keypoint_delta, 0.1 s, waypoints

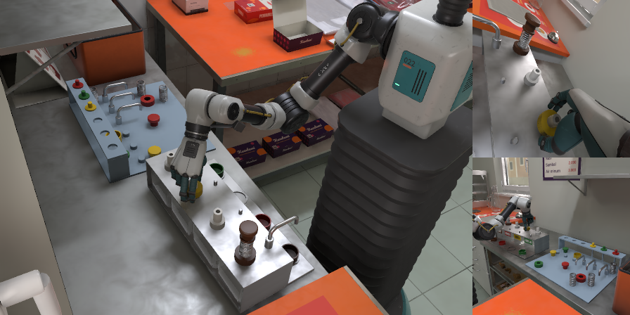R -50 898 875, 0 100 1, -26 1 -96, 57, tips 15 11 124, 24 82 125, 6 83 125, -10 40 65, -22 39 59. Base. Camera 1834, 5 67 74, 100 -7 0

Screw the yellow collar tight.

R498500501477500507525500492t500500500i500500500m500500500r500500500l500500500 B500500500
